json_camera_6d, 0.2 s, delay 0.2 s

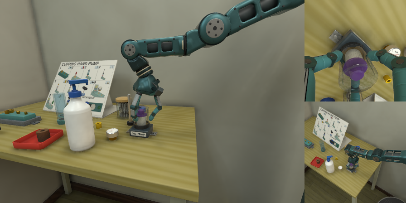R -42 55 548, -18 95 25, -98 -18 -2, 55, tips 0 -36 152, 30 17 152, -32 19 152. Base. Camera 261, -2 -97 -24
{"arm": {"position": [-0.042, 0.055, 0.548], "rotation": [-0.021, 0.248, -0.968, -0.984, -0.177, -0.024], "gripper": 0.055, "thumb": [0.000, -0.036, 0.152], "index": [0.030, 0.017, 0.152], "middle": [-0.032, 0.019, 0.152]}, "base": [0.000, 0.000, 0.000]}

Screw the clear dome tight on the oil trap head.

{"arm": {"position": [-0.042, 0.054, 0.551], "rotation": [-0.769, 0.167, -0.616, -0.629, -0.367, 0.685], "gripper": 0.040, "thumb": [0.000, -0.019, 0.147], "index": [0.008, 0.005, 0.143], "middle": [-0.010, 0.006, 0.144]}, "base": [0.000, 0.000, -0.001]}
